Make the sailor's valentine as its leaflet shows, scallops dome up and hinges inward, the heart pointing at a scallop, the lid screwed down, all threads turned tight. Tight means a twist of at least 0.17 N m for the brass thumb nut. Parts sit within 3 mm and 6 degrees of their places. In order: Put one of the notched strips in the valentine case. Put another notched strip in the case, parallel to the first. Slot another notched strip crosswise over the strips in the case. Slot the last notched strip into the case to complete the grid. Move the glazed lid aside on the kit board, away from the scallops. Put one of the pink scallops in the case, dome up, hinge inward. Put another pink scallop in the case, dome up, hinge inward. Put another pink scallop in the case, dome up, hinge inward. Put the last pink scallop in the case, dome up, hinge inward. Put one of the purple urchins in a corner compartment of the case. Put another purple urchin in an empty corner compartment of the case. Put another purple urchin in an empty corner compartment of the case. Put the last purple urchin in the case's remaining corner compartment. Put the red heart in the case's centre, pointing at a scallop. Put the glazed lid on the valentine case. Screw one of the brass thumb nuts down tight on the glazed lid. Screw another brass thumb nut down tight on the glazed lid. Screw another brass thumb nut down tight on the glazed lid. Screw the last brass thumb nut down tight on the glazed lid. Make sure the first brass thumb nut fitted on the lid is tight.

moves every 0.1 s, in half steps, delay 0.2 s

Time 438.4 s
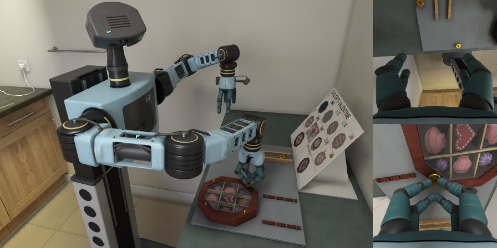C525 R550643438503600506409501541007t516488628i519511628m481504630r481495630e496579380 L538605514500600500466500406106t519561631i519439631m481439631r481561631e494575570

R496504500504486500500t501508496i500484491m500485488r500515488
R496498500504486500500t501492501i500506501m500511499r500489499
R496492500t501486503i500515503m500521502r500479502
R496486500t501484503i500517503
R496482498t501490502i500517503m500514502r500487502
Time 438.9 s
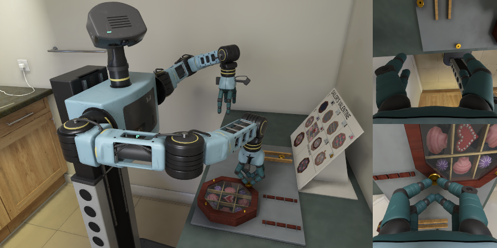C525 R550643438503600507406500535008t517487628i519511628m481506628r481494629e496579379 L539605514500600500466500406106t519561631i519439631m481439631r481561631e494575570

R496486498t501498500i500506500r500494500
Ri500501500
Ri500497500
Ri500498500
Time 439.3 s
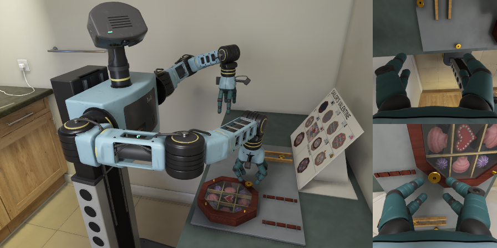C525 R550641438503600508406500534040t518473631i519529631m481525631r481475631e496578379 L539605514500600500466500406106t519561631i519439631m481439631r481561631e494575570

hold
hold
R498498498
R498496498
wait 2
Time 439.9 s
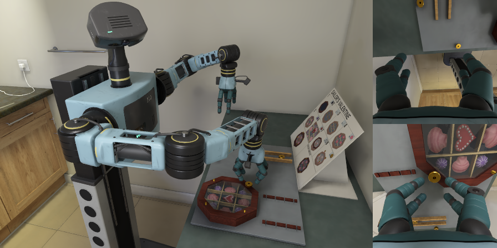C525 R550641438503600508406500534037t519473631i519527631m481526631r481474631e496578379 L539605514500600500466500406106t519561631i519439631m481439631r481561631e494575570

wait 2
R496492500e500490504 L498492498e500494500
R496480500e500478504 L498480498e500482500
R496464500e500464504 L498464498e502468500
R498450498e500456504 L496450498e504458500
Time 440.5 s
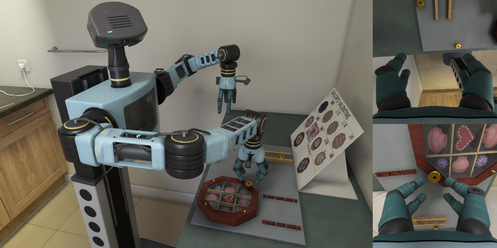C525 R550640438503600508406500534037t519473631i519526631m481526631r481474631e496578379 L539605514500600500466500406106t519561631i519439631m481439631r481561631e494575570

R498446498e500452502 L496446498e504454498
R498448498e500454502 L496448498e502454500
R496454498e500456504 L498452498e502456500
R496456498e500458504 L498456500e500456500
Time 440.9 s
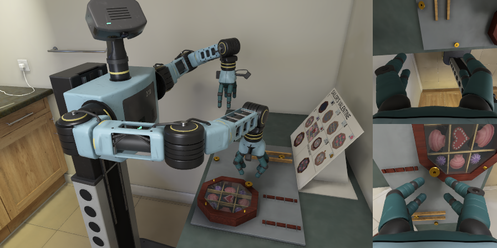C525 R550633438503600508406500534037t519473631i519526631m481526631r481474631e496570379 L539597514500600500466500406106t519561631i519439631m481439631r481561631e495568570

R498454498e500456504 L498454500e502456500
R498454498e500456504 L496454500e500456500
R498454500e500456504 L496452498e502456500
R496456500e500458504 L496454498e502456500
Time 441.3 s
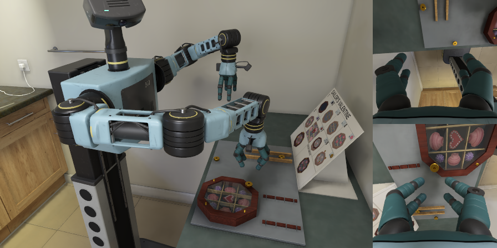C525 R550625438503600508406500534037t519473631i519526631m481526631r481474631e496562378 L539589514500600500466500406106t519561631i519439631m481439631r481561631e495561570

R496456498e500458504 L498456498e502456500
R496456498e500458502 L498458498e500456500
R498456498e500458504 L498456498e500454500
R498454498e500456504 L496452498e500452500
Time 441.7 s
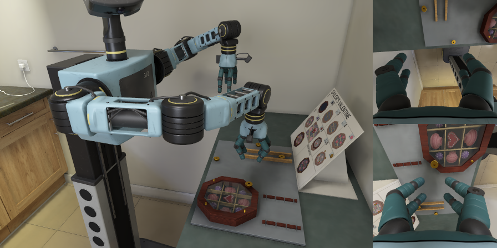C525 R550617438503600508406500534037t519473631i519526631m481526631r481474631e496555379 L539581514500600500466500406106t519561631i519439631m481439631r481561631e495553570

R498450498e500454504 L496450498e500452500
R496452498e500454504 L496452498e500452500
R496454498e500454504 L496454498e500454500
R496464498e500460504 L498464498e498456500
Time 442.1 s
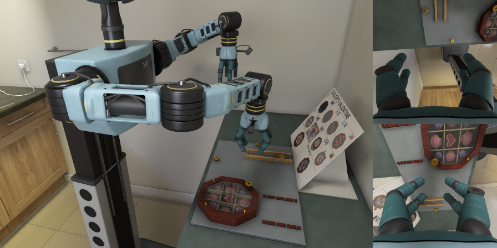C525 R550609438503600508406500534037t519473631i519526631m481526631r481474631e496547379 L539573514500600500466500406106t519561631i519439631m481439631r481561631e495545570

Re500472504 L498476498e498468500
hold
hold
R498496500
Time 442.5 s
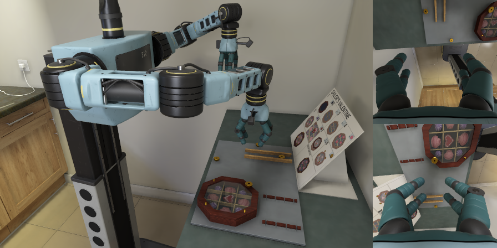C525 R550603438503600508406500534037t519473631i519526631m481526631r481474631e496540379 L539567514500600500466500406106t519561631i519439631m481439631r481561631e494537570

hold
hold
R496498498
B500503504
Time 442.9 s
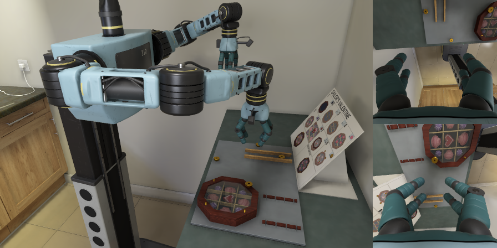C525 R550603438503600508406500534037t519473631i519526631m481526631r481474631e496539379 L539567514500600500466500406106t519561631i519439631m481439631r481561631e494537570

B501510515
B502519529
B503527543
B503535554
B503542564
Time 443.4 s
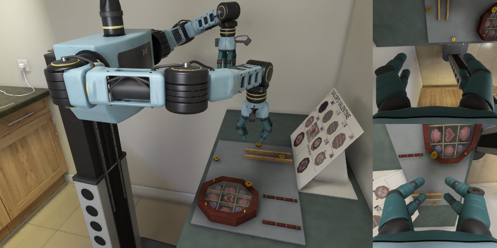C525 R552603445503600509405500530037t519473631i519526631m481526631r481474631e500539385 L538566520500600501470501405106t519561631i519439631m481439631r481561631e491537576

B503547572
B503550577
B502551579
B502551578
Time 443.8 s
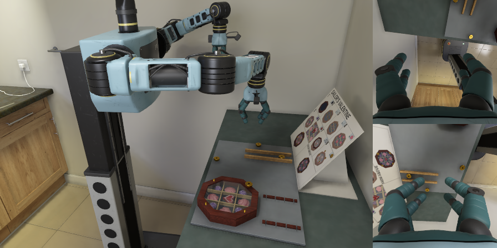C525 R559603482501600509401500513037t519473631i519526631m481526631r481474631e518539413 L532567554499600500487500401106t519561631i519439631m481439631r481561631e476537600

B503549575
B503545569
B503539560
B502532549
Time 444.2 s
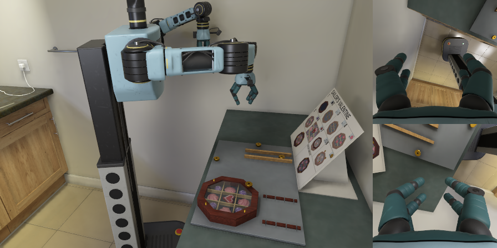C525 R557603530499600508400500491037t519473631i519526631m481526631r481474631e533539452 L515567594500600500510500400106t519561631i519439631m481439631r481561631e450537625

B502524537
B501515524
hold
hold
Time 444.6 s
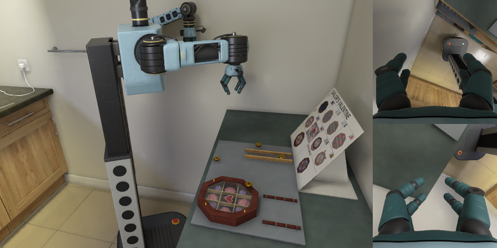C525 R550603560498600508403500476037t519473631i519526631m481526631r481474631e538539479 L499567617500600500524500403106t519561631i519439631m481439631r481561631e431537639

hold
hold
hold
hold
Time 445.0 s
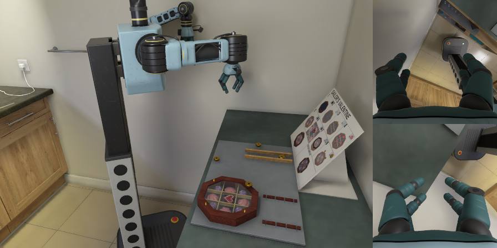C525 R550603563498600508403500475037t519473631i519526631m481526631r481474631e538539483 L497567618500600500526500403106t519561631i519439631m481439631r481561631e429537640

hold
hold
hold
R490492477500484500500
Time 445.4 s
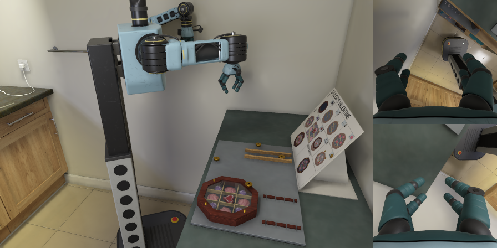C525 R549603564498600508403500475037t519473631i519526631m481526631r481474631e538539483 L497567619500600500526500403106t519561631i519439631m481439631r481561631e428537640

R478486456500464500500
R465484427500440500500
R454488404500422500500
R449494387500408500500
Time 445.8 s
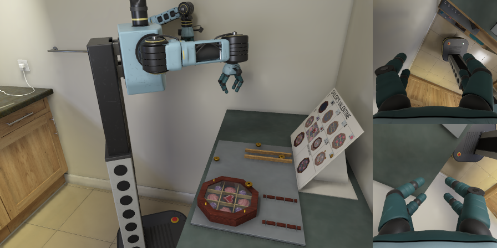C525 R548602560497600508406500467037t519473631i519526631m481526631r481474631e539538480 L497567619499600500526500403106t519561631i519439631m481439631r481561631e428537640

R448500379500402502500
R449506374498400502500
R450510376498402502500
R452516376498402502500
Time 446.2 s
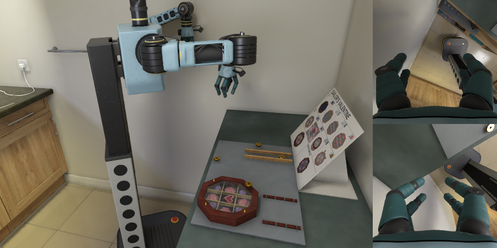C525 R541601543495600507433501426037t519473631i519526631m481526631r481474631e543537463 L497567619500600500526500403106t519561631i519439631m481439631r481561631e428537640

R453522376498402502500
R455532376498402500500
R458540378498404500500
R462552383498408500500e465508411
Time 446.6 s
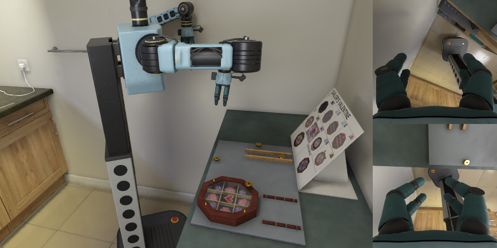C525 R533603522492600502485501401037t519473631i519526631m481526631r481474631e541538445 L497567619500600500526500403106t519561631i519439631m481439631r481561631e428537640

R467562389498412502500
R470578398498420502500
R473590410498430502500
R479604426498442500500
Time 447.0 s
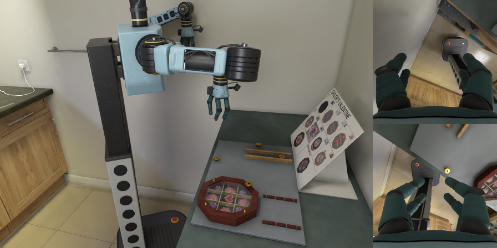C525 R527611502493600498539501408037t519473631i519526631m481526631r481474631e535540428 L497567619500600500526500403106t519561631i519439631m481439631r481561631e428538640

R482612441498454500500
R488612459500468500500
R491606473500480500500
R494588484500488498500e504530516
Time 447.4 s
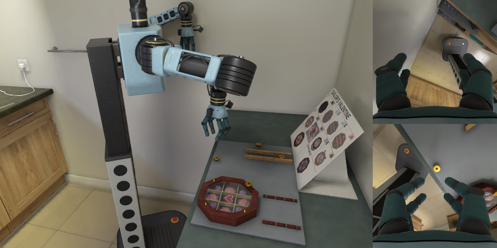C525 R524629488493600494571500429037t519473631i519526631m481526631r481474631e530546420 L497567619500600500526500403106t519561631i519439631m481439631r481561631e428538640

R495568492
R498540496
hold
hold
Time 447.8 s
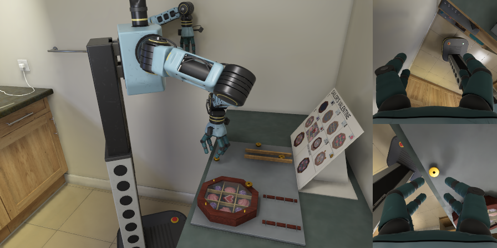C525 R523645484494600493577500437037t519473631i519526631m481526631r481474631e530552422 L497567619499600500526500403106t519561631i519439631m481439631r481561631e428537640

hold
hold
hold
hold
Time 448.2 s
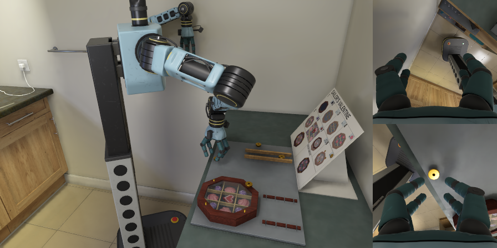C525 R523648484495600493577500436037t519473631i519526631m481526631r481474631e530553423 L497567619500600500526500403106t519561631i519439631m481439631r481561631e428537640

R498500500
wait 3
R498508502
R499516506
R499524506
R500526502
R500524498
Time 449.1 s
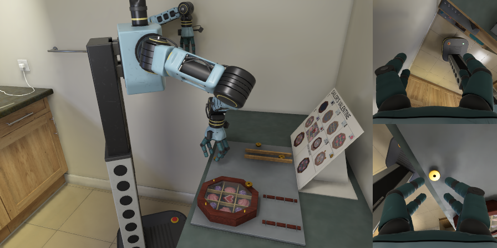C525 R523649485495600493577500436037t519473631i519526631m481526631r481474631e531554424 L497567619500600500526500403106t519561631i519439631m481439631r481561631e428537640

R498518498
R498512500
hold
R498504498
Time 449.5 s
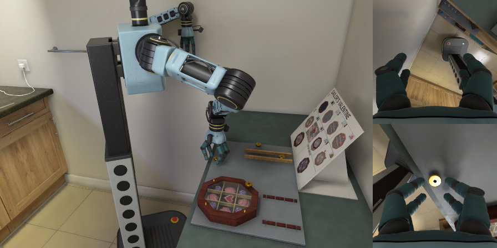C525 R523653486495600493577500436037t519473631i519526631m481526631r481474631e531556425 L497567619500600500526500403106t519561631i519439631m481439631r481561631e428537640

hold
hold
hold
Rt500505500i500494500m500494500r500506500
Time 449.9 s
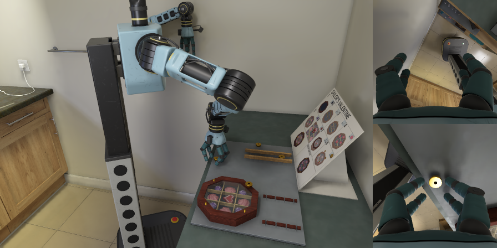C525 R523654486495600493577500436037t519473631i519526631m481526631r481474631e531557426 L497567619500600500526500403106t519561631i519439631m481439631r481561631e428537640

Rt500511500i500489500m500489500r500511500
Rt500501500i500497499m500496499r500503499
Rt500505499i500491498m500491498r500508498
Rt500508498i500486496m500487496r500513496
Rt500509498i500486496m500487496r500513496
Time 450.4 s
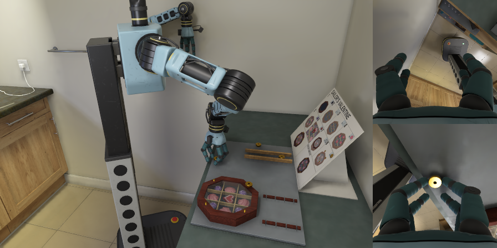C525 R523654486495600493577500436024t519480631i519520631m481519631r481481631e531557426 L497567619500600500526500403106t519561631i519439631m481439631r481561631e428537640

Rt500508498m500491497r500509497
Rt500509497i500487495m500495498
hold
Ri500487496
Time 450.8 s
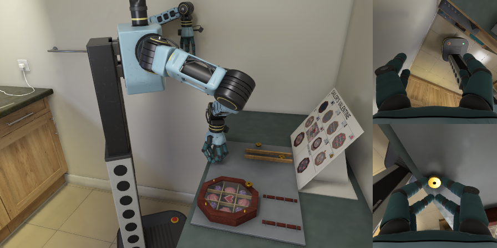C525 R523654486495600493577500436020t519481631i519517631m481507627r481492627e531557426 L497567619500600500526500403106t519561631i519439631m481439631r481561631e428537640

hold
Rt500507498i500489496m500500501r500500501
R500498498t500503499i500494498m500505502r500495502
R500490498t500503500
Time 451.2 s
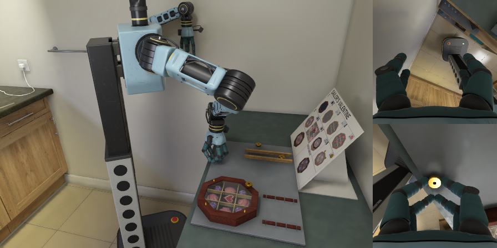C525 R523654486495600493577500436019t519482630i519517631m481507627r481493627e531557426 L497567619500600500526500403106t519561631i519439631m481439631r481561631e428537640

R500482498
R497464490500494500500
R498450476500484500500
R496440444500462500500
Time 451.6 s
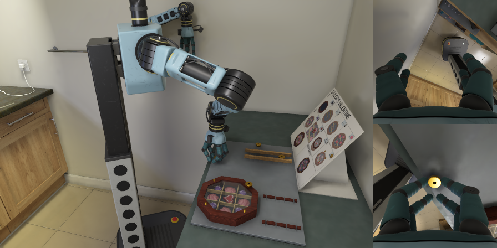C525 R523653485495600493577500436021t519481631i519518631m481511629r481489629e531556425 L497567619500600500526500403106t519561631i519439631m481439631r481561631e428537640

R495442412500440500500t500505498i500492498m500499500r500501500
R495454386500422502500t500506498i500491497m500497499r500503499e407462393
R495468370500410502500t500507498i500489497m500496499r500504499e376472388
R494482364500404500500i500488495m500496498r500505498e357476398
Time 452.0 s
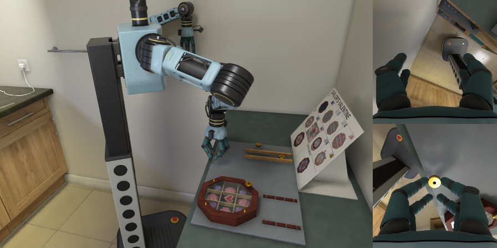C525 R523644478496600493588500452020t519481631i519518631m481511629r481488629e526550416 L497567619499600500526500403106t519561631i519439631m481439631r481561631e428537640

R494490362500402500500t500508497i500487495m500496498r500505498e349474417
R495498368498404500500i500487495e357472438
R496504380498412500500e375474458
R496510404498428498500e407476475
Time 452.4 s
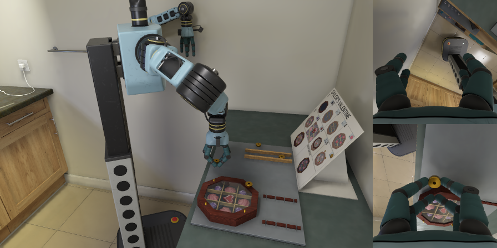C525 R523639455500600493600500505019t519482631i519517631m481507628r481493627e503545397 L497567619500600500526500403106t519561631i519439631m481439631r481561631e428537640

R497514428498446498500
R498510458498468498500
R498506480498484500500
Rt500506498i500489496m500499500r500499500
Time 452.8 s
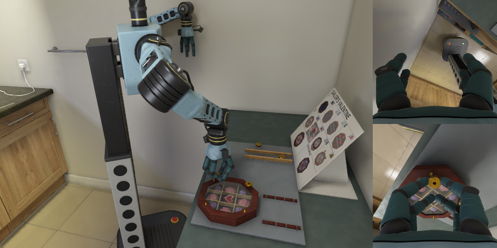C525 R523641438504600493587500549019t519482631i519517631m481507627r481493627e485540391 L497567619500600500526500403106t519561631i519439631m481439631r481561631e428537640

Rt500504499i500493498m500504502r500496502
Rt500503499i500495498m500505502r500495502
hold
hold
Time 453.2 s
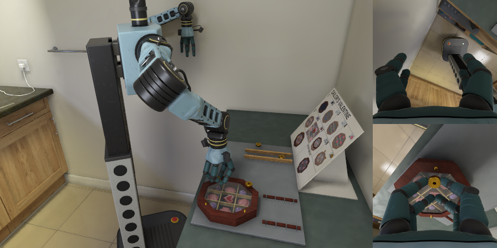C525 R523642435505600493584500555020t519481631i519517631m481508628r481492628e484540391 L497567619499600500526500403106t519561631i519439631m481439631r481561631e428537640

R493500509
R490500517
R488502523
R488502523
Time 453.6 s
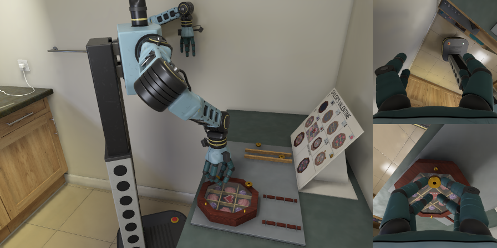C525 R523642435505600493584500555020t519481631i519518631m481512629r481488629e484540391 L497567619500600500526500403106t519561631i519439631m481439631r481561631e428537640

R492504517
R493504511
R496506502
R498506500
